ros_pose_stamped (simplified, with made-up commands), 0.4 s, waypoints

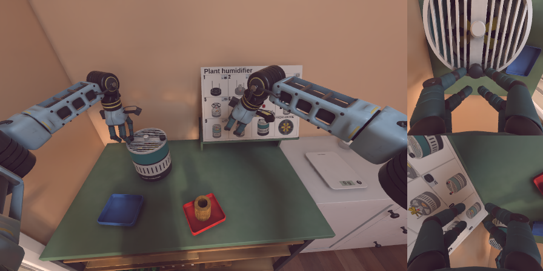R 632 55 1086, 37 31 -88, -93 14 -34, 32, tips 19 -24 131, 19 24 131, -19 24 131, -19 -24 131. L 527 465 1016, 0 0 -100, -92 -38 0, 30, tips 18 24 131, 19 -22 131, -19 -12 129, -19 12 129. Base. Head 16 39. Camera 137 26 1424, 75 22 -63, 28 -96 0
right_pose: {position: {x: 0.6324, y: 0.0548, z: 1.0857}, orientation: {x: -0.657, y: 0.712, z: -0.011, w: 0.247}}
right_gripper: {position: 0.0320}
right_thumb: {thumb_x: 0.0186, thumb_y: -0.0241, thumb_z: 0.1311}
right_index: {index_x: 0.0186, index_y: 0.0241, index_z: 0.1310}
right_middle: {middle_x: -0.0186, middle_y: 0.0242, middle_z: 0.1312}
right_ring: {ring_x: -0.0186, ring_y: -0.0237, ring_z: 0.1308}
left_pose: {position: {x: 0.5266, y: 0.4646, z: 1.0160}, orientation: {x: 0.831, y: -0.556, z: 0.000, w: 0.002}}
left_gripper: {position: 0.0301}
left_thumb: {thumb_x: 0.0184, thumb_y: 0.0238, thumb_z: 0.1311}
left_index: {index_x: 0.0186, index_y: -0.0225, index_z: 0.1314}
left_middle: {middle_x: -0.0186, middle_y: -0.0125, middle_z: 0.1287}
left_ring: {ring_x: -0.0186, ring_y: 0.0124, ring_z: 0.1286}
base: {forward: 0.0000, left: 0.0000, turn_left: 0.000}
head: {pan: 0.281, tilt: 0.675}

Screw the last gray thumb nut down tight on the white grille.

right_pose: {position: {x: 0.6323, y: 0.0551, z: 1.0857}, orientation: {x: -0.657, y: 0.712, z: -0.011, w: 0.247}}
right_index: {index_x: 0.0186, index_y: 0.0242, index_z: 0.1310}
right_middle: {middle_x: -0.0186, middle_y: 0.0234, middle_z: 0.1307}
right_ring: {ring_x: -0.0186, ring_y: -0.0233, ring_z: 0.1306}
left_pose: {position: {x: 0.5148, y: 0.4510, z: 1.0161}, orientation: {x: 0.994, y: -0.112, z: 0.000, w: 0.002}}
left_gripper: {position: 0.0321}
left_thumb: {thumb_x: 0.0184, thumb_y: 0.0237, thumb_z: 0.1310}
left_index: {index_x: 0.0186, index_y: -0.0247, index_z: 0.1313}
left_middle: {middle_x: -0.0186, middle_y: -0.0237, middle_z: 0.1311}
left_ring: {ring_x: -0.0186, ring_y: 0.0236, ring_z: 0.1315}
